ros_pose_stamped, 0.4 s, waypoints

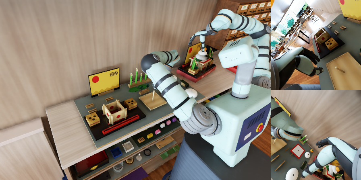R 431 -89 1209, 0 0 -100, 100 0 0, 81, tips 13 -10 103, 18 89 104, 3 90 105. L 475 120 967, 0 0 -100, 27 -96 0, 18, tips 13 -24 105, 20 -55 105, 6 -54 105. Base. Camera -137 696 1584, 65 -44 -62, -53 -85 5
right_pose: {position: {x: 0.4306, y: -0.0891, z: 1.2091}, orientation: {x: -0.707, y: -0.708, z: 0.000, w: 0.000}}
right_gripper: {position: 0.0806}
right_thumb: {thumb_x: 0.0126, thumb_y: -0.0104, thumb_z: 0.1033}
right_index: {index_x: 0.0178, index_y: 0.0890, index_z: 0.1043}
right_middle: {middle_x: 0.0034, middle_y: 0.0896, middle_z: 0.1053}
left_pose: {position: {x: 0.4755, y: 0.1205, z: 0.9674}, orientation: {x: 0.991, y: 0.137, z: -0.002, w: 0.001}}
left_gripper: {position: 0.0185}
left_thumb: {thumb_x: 0.0126, thumb_y: -0.0236, thumb_z: 0.1046}
left_index: {index_x: 0.0198, index_y: -0.0549, index_z: 0.1052}
left_middle: {middle_x: 0.0057, middle_y: -0.0544, middle_z: 0.1049}
base: {forward: 0.0000, left: 0.0000, turn_left: 0.000}

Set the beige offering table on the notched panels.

right_pose: {position: {x: 0.4307, y: -0.0891, z: 1.2092}, orientation: {x: -0.706, y: -0.708, z: 0.001, w: 0.000}}
left_pose: {position: {x: 0.5046, y: 0.1121, z: 0.9404}, orientation: {x: 0.991, y: 0.136, z: 0.000, w: 0.002}}
left_gripper: {position: 0.0187}
left_thumb: {thumb_x: 0.0129, thumb_y: -0.0231, thumb_z: 0.1042}
base: {forward: 0.0001, left: 0.0000, turn_left: 0.000}
